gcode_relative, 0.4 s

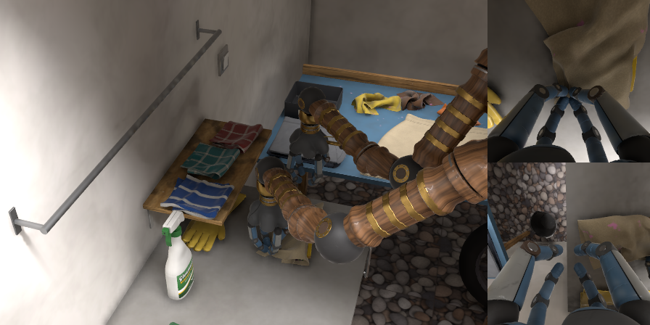R 598 -339 1007, 0 0 -100, 71 70 0, 38, tips 0 -29 179, 28 0 179, 0 29 179, -29 0 179. L 642 -64 930, 0 0 -100, -77 -64 0, 7, tips 0 14 180, 17 1 179, 0 -12 180, -13 0 180. Base. Camera 279 1205 2206, 26 -76 -59, -95 -32 -1

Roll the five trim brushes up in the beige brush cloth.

T1 G91 G1 X0.0 Y0.0 Z0.0 A0.0 B0.0 C0.0 S38.6
T2 G91 G1 X0.0 Y0.0 Z0.0 A0.0 B0.0 C0.0 S0.0
T2 M100 (thumb) 0.0 -20.3 -14.3
T2 M100 (index) -28.7 -0.1 -22.7
T2 M100 (middle) 0.5 28.5 -22.6
T2 M100 (ring) 29.3 0.1 -23.6
